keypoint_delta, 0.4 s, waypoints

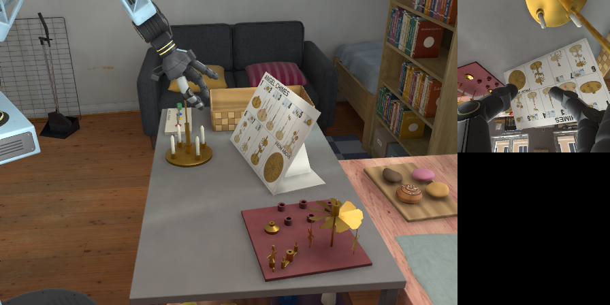R -101 535 1364, 53 85 -4, 19 -8 98, 53, tips 0 -39 176, 30 125 157, 0 37 178, -30 122 160. Camera 798, -1 48 88, 100 2 0

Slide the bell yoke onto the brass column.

R588547375513500515489500527t500500500i500500500m500500500r500504497
